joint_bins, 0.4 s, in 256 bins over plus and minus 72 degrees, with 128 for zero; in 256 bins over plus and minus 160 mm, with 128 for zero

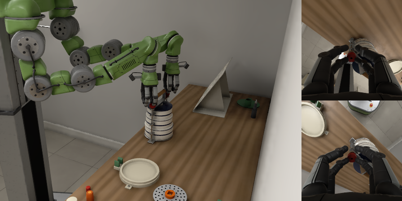R joints -21 4 80 35 104 165 17, 523 -31 218, 1 -1 -100, -31 95 -1, 15, tips 18 -16 147, 18 15 146, -18 16 147, -18 -15 147. L joints -6 28 66 14 127 140 -120, 624 142 218, 0 0 -100, 31 -95 0, 15, tips 19 15 147, 18 -15 147, -18 -16 147, -18 15 147. Torso joints 738. Base. Camera 576 -1199 724, -4 92 -39, 100 5 3

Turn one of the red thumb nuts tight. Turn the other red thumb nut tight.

128 128 129 127 130 127 141 30 128 128 128 128 128 128 128 128 128 128 128 129 128 129 127 129 127 130 115 30 128 128 128 128 128 128 128 128 128 128 128 128 128 128 128 128
